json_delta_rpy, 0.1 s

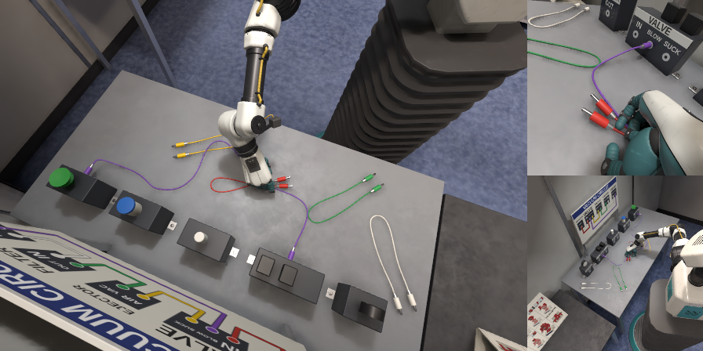R 311 -505 -2, -5 34 -94, 98 17 1, 10, tips 17 29 106, 17 65 108, 7 43 74, -10 41 66, -22 39 59. Base. Camera 567 -541 718, -35 2 -94, 3 100 0

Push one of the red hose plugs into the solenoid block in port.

{"arm": {"position": {"x": 0.3, "y": 0.3, "z": -0.3}, "grip": 0.11}}
